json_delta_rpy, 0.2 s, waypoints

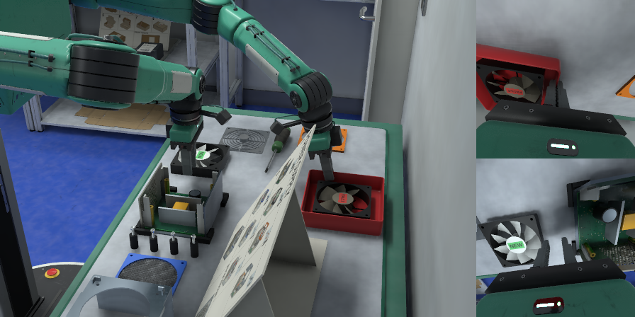R 483 -8 59, 1 1 -100, 2 -100 -1, 26. L 799 49 44, 26 1 -97, -1 100 0, 2. Base. Camera 860 -1146 795, -19 84 -52, 98 22 0

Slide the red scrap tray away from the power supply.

{"right": {"position": {"x": -0.1, "y": 0.3, "z": 0.1}, "rotation": {"roll": -0.2, "pitch": -0.1, "yaw": -0.5}}, "left": {"position": {"x": -0.1, "y": -0.2, "z": 0.7}, "rotation": {"roll": -0.2, "pitch": 0.0, "yaw": 0.0}, "grip": 0.18}, "base": {"forward": 0.2, "left": 0.4, "turn_left": 0.0}}
